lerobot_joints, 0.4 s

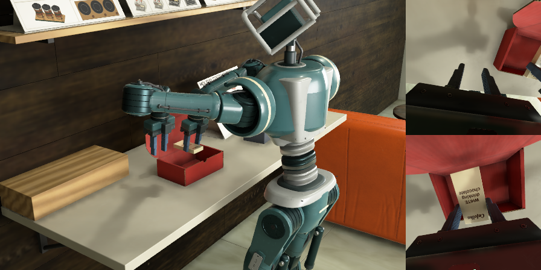R joints 88 10 -100 96 75 -80 90, 435 31 125, 20 -1 -98, -1 -100 1, 55. L joints 110 57 -116 120 90 -74 62, 407 236 181, 9 0 -100, 0 -100 0, 40. Torso joints 476. Base. Camera -780 1362 830, 62 -71 -34, -76 -65 -1
{"right_j1.pos": 87.6, "right_j2.pos": 9.5, "right_j3.pos": -100.4, "right_j4.pos": 96.1, "right_j5.pos": 74.5, "right_j6.pos": -79.6, "right_j7.pos": 89.6, "right_grip.pos": 50, "left_j1.pos": 109.7, "left_j2.pos": 57.4, "left_j3.pos": -115.8, "left_j4.pos": 120.4, "left_j5.pos": 89.8, "left_j6.pos": -74.3, "left_j7.pos": 61.6, "left_grip.pos": 37, "t1.pos": 476.3, "forward.pos": 0.0, "left.pos": 0.0, "turn_left.pos": 0.0}

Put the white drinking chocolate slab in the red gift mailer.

{"right_j1.pos": 86.4, "right_j2.pos": 3.5, "right_j3.pos": -100.8, "right_j4.pos": 88.8, "right_j5.pos": 74.5, "right_j6.pos": -78.5, "right_j7.pos": 88.1, "right_grip.pos": 43, "left_j1.pos": 109.9, "left_j2.pos": 57.5, "left_j3.pos": -115.6, "left_j4.pos": 120.5, "left_j5.pos": 90.1, "left_j6.pos": -74.5, "left_j7.pos": 61.4, "left_grip.pos": 37, "t1.pos": 475.0, "forward.pos": 0.0, "left.pos": 0.0, "turn_left.pos": 0.0}
